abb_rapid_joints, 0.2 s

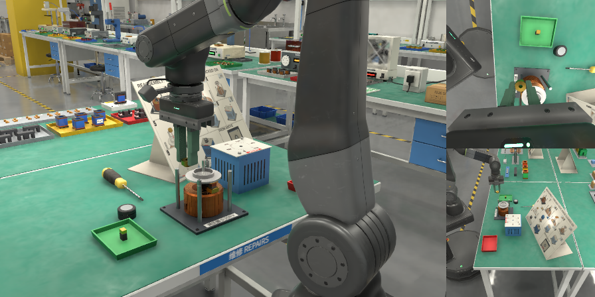R joints 25 14 98 0 68 -88, 369 -216 171, 0 0 -100, 89 -45 0, 22. Torso joints 347. Base. Camera 86 553 469, 25 -91 -32, -96 -26 1
MoveAbsJ [24.9,14.0,98.2,-0.1,67.6,-87.8], vmax, fine, tool0;
g_MoveTo 22.2;
Set_torso [347.4];
Set_base [0.0,0.0,0.0];

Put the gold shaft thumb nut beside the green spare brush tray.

MoveAbsJ [20.6,13.1,101.4,-0.2,65.5,-57.9], vmax, fine, tool0;
g_MoveTo 0.0;
Set_base [0.1,-0.1,0.0];
